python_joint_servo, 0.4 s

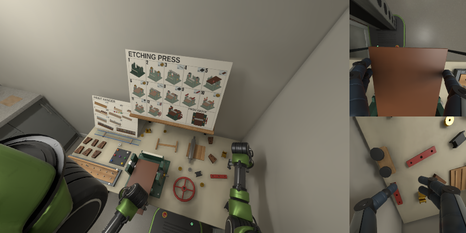R joints 2 3 96 -36 -102 -88, 473 -283 987, 2 8 -100, 17 98 8, 43, tips 0 -30 145, 12 30 147, -12 30 146. L joints -15 -48 127 -38 -92 -78, 143 273 974, -7 1 -100, 7 100 0, 126, tips 0 81 141, 12 -80 142, -12 -79 143. Torso joints 833. Base. Camera 105 20 1835, 62 17 -77, 26 -97 0
right.servo_j([0.028, 0.051, 1.669, -0.621, -1.774, -1.537])
right.gripper.move(0.043)
right.move_thumb(0.000, -0.030, 0.145)
right.move_index(0.012, 0.030, 0.147)
right.move_middle(-0.012, 0.030, 0.146)
left.servo_j([-0.263, -0.836, 2.225, -0.671, -1.609, -1.354])
left.gripper.move(0.126)
left.move_thumb(0.000, 0.081, 0.141)
left.move_index(0.012, -0.080, 0.142)
left.move_middle(-0.012, -0.079, 0.143)
torso.move(0.833)
base.move(0.000, 0.000, 0.000)

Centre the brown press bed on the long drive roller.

right.servo_j([0.028, 0.050, 1.670, -0.621, -1.774, -1.537])
right.move_thumb(0.000, -0.031, 0.145)
left.servo_j([-0.284, -0.854, 2.235, -0.663, -1.613, -1.332])
left.move_thumb(0.000, 0.055, 0.150)
left.move_index(0.012, -0.060, 0.149)
left.move_middle(-0.012, -0.058, 0.150)
